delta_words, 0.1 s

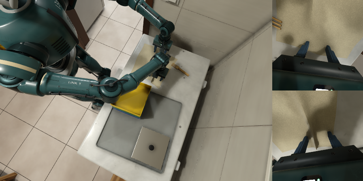R 138 765 333, 2 100 0, 90 -2 -44, 66. L 174 765 516, -1 100 -2, -90 0 44, 57. Base. Camera 779, 2 95 30, 100 -2 0

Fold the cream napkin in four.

R right 1 down 3 ccw 1 open 33 L down 6 away 1 tipaway 0 B500500500
